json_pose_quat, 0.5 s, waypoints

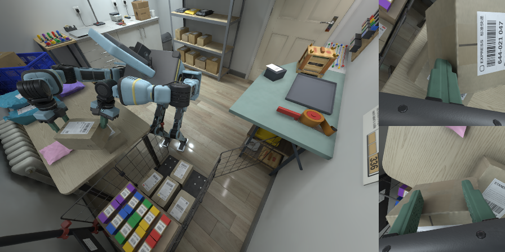R 606 -279 977, 18 -2 -98, -96 -24 -17, 54. L 546 -90 978, 38 -33 -86, -5 -94 34, 0. Base. Camera 844 450 1490, -61 -18 -77, -26 96 -2
{"right": {"position": [0.606, -0.279, 0.977], "rotation": [0.045, -0.783, 0.615, -0.077], "gripper": 0.054}, "left": {"position": [0.546, -0.090, 0.978], "rotation": [0.172, 0.965, 0.010, 0.196], "gripper": 0.000}, "base": [0.000, 0.000, 0.000]}

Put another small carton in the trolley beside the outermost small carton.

{"right": {"position": [0.605, -0.272, 0.978], "rotation": [0.048, -0.781, 0.618, -0.077]}, "left": {"position": [0.545, -0.097, 0.980], "rotation": [0.183, 0.963, 0.003, 0.197]}, "base": [0.000, -0.001, 0.019]}
